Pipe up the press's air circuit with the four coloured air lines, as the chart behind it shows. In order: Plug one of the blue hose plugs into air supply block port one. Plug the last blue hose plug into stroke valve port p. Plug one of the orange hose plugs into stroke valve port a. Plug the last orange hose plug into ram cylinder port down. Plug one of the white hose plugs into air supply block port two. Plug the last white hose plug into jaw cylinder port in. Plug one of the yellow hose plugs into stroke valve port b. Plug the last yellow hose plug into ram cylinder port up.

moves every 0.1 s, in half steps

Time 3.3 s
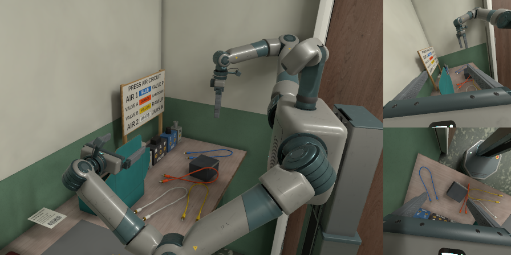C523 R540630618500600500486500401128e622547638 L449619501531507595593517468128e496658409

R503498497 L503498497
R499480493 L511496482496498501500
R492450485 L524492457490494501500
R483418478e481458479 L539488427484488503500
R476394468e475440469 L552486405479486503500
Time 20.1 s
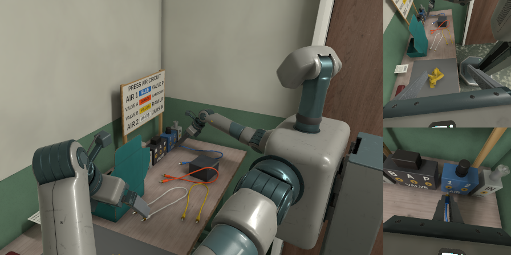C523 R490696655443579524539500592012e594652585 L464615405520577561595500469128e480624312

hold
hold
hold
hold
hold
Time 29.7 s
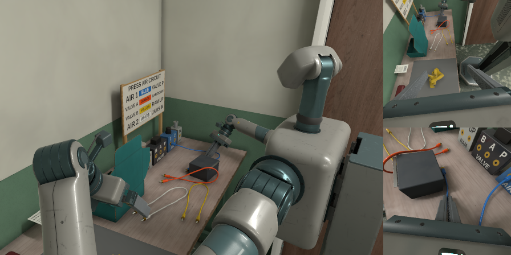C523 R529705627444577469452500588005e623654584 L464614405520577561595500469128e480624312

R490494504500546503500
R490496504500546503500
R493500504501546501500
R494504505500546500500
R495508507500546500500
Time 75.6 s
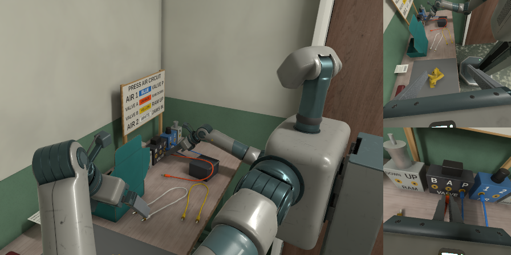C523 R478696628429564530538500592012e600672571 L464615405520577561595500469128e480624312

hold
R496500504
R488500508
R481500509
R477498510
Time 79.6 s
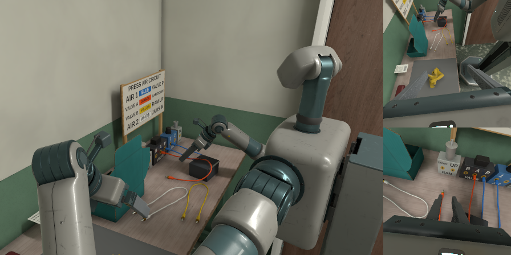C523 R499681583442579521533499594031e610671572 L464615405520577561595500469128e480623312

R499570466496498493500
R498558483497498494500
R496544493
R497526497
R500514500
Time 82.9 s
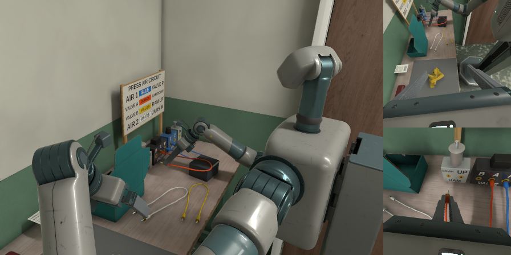C523 R477686583440580506535520592012e593673568 L464615405520577561595500469128e480623312

R428532503478504509500
R436546509481504509500
R448544514484504509500
R455534516488504508500
R464522516
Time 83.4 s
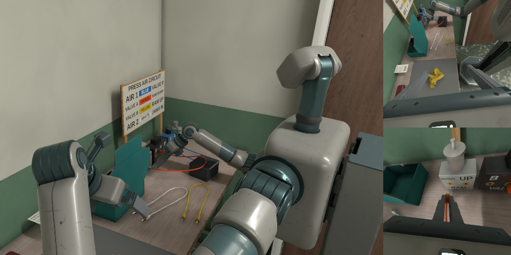C523 R464695585436577497536534587012e583674564 L464615405520577561595500469128e480624312

R472512514497502503500
R482504510
R493500507
hold
hold
hold
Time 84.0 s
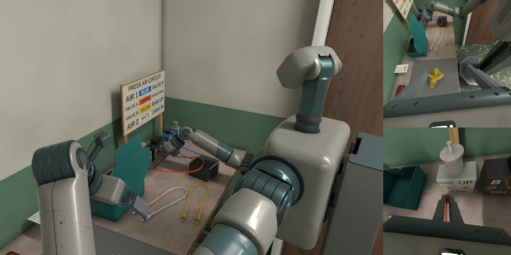C523 R460696587435576497536535587012e580673563 L464615405520576561595500469128e480624312

R494500505501498501500
R487500509
R480498510
R480498510e472492496
R477498510
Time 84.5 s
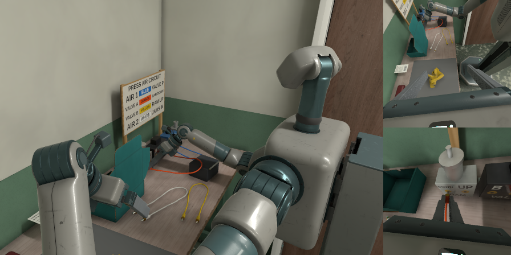C523 R457696588435576496535534587012e577672563 L464615405520576561595500469128e480624312

R474496513
R468496515
R467496517
R469496517
hold
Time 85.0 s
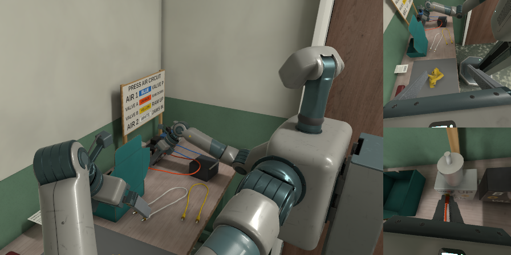C523 R454696590437578495535534587012e571669564 L465614404520576561595500469128e480623312

hold
hold
R494498505503502503500
R506498500501500501500
R509500498
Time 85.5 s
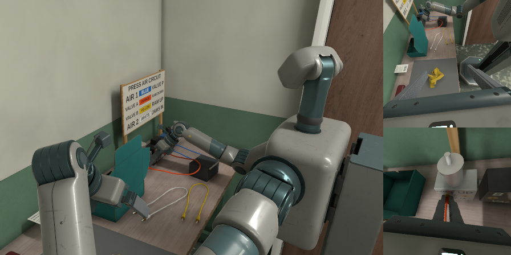C523 R454696590437578495535534587012e571669564 L464615405520577561595500469128e480623312

hold
hold
hold
R501498499500500500510
R500498500500500500508
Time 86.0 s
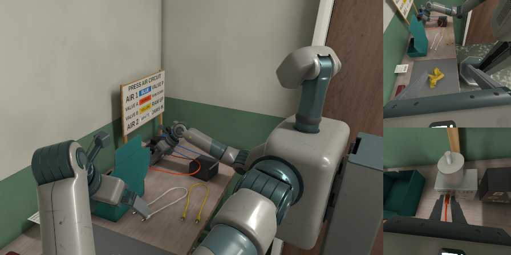C523 R454696589437577495535534587022e573670564 L464615405520576561595500469128e480624312

R503498500
R507498499
hold
hold
hold
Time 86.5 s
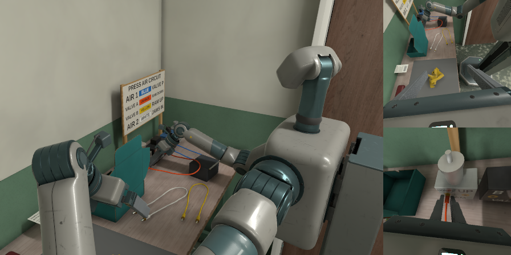C523 R455696589437577495535534587020e573670564 L464615405520576561595500469128e480624312

R503498500500500500480
hold
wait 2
R501498501
R496498504
R487498506
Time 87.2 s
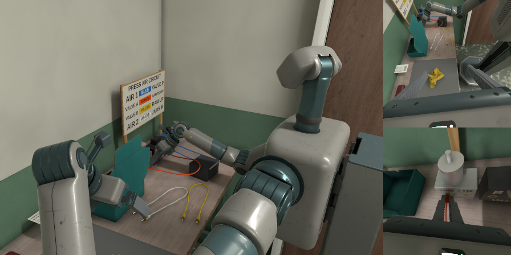C523 R455696589437578495535534587012e573670564 L464615405520576561595500469128e480624312

R480498510
R474498513
R472498514
hold
hold
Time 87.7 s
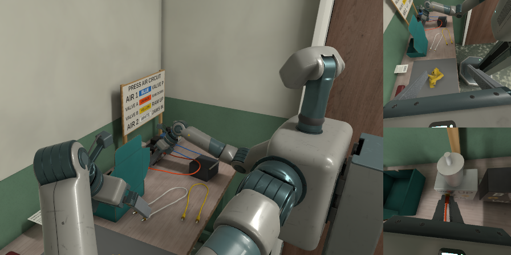C523 R454696590439579493535534587013e570667564 L465614404520576561595500469128e480623312

hold
hold
R494498505501500504500
R504500499500500500500
R509500498
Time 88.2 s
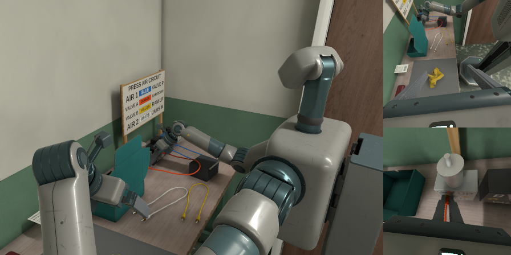C523 R453696590439579493535534587012e570667565 L464615405520576561595500469128e480623312

hold
hold
hold
R501500499500500500510
R501500499500500500508
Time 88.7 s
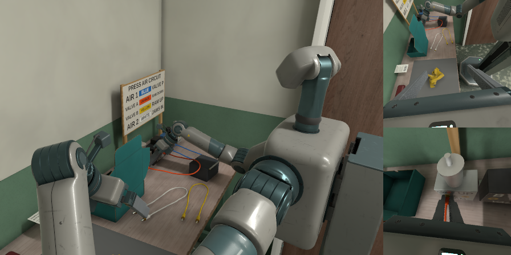C523 R453696590439579494535534587021e571668565 L464615405520576561595500469128e480624312

R504498499
R509498498
R510498496
hold
hold
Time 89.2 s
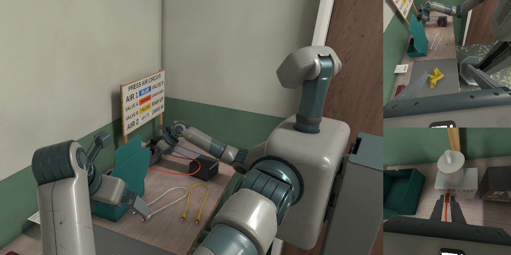C523 R455697589439579494535534587020e572669564 L464615405520576561595500469128e480624312

hold
R501498501500500500480
hold
hold
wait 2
R496498504
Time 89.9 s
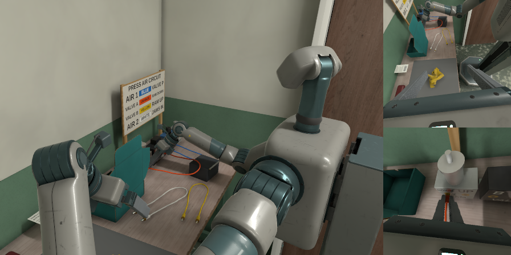C523 R455696589439579494535534587012e572668565 L464615405520576561595500469128e480624312

R487498506
R477498513e469488493
R468498515
R467498517
hold
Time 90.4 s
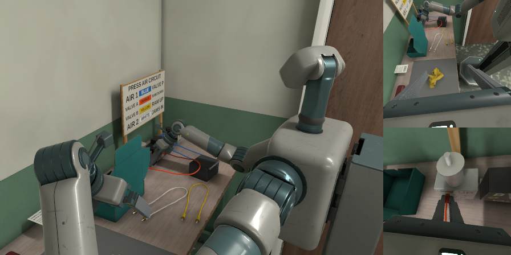C523 R454697589442581492535534587013e568666564 L465614404520576561595500469128e480623312

hold
hold
hold
R493500507501500504500
R506500500501500501500
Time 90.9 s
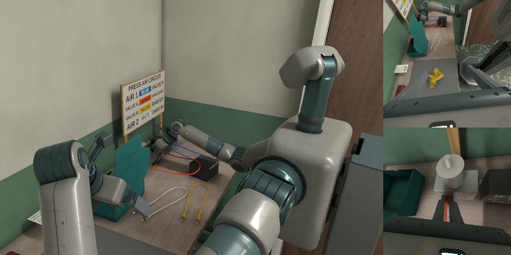C523 R453696590442581492536534587013e567666564 L464614404520576561595500469128e480623312

R507500499500500500500
R506500497
hold
hold
hold
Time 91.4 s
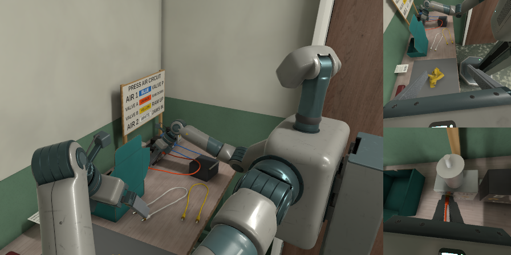C523 R453696590442581493536534587013e569666565 L464615405520576561595500469128e480624312

R503500497500500500516
hold
hold
hold
R506494500
